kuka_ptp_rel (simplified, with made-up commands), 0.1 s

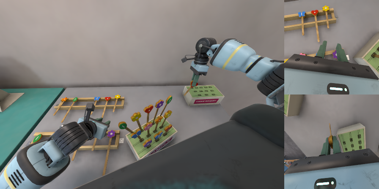R joints 95 65 -82 76 -85 103 -53, 445 -493 197, -18 10 -98, 89 -42 -20, 9. L joints 47 29 -58 127 21 -82 28, 426 44 124, 62 -35 -71, -63 -76 -17, 32. Torso joints 511. Base. Head -21 43. Camera 98 -30 574, 68 -26 -69, -36 -93 0

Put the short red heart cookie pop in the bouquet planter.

R: PTP_REL {A1 0.29, A2 2.02, A3 -0.02, A4 0.16, A5 -2.77, A6 -0.27, A7 -3.23}
R: GRIP(8.5)
L: PTP_REL {A1 -0.89, A2 0.32, A3 0.88, A4 1.55, A5 1.45, A6 -4.36, A7 2.73}
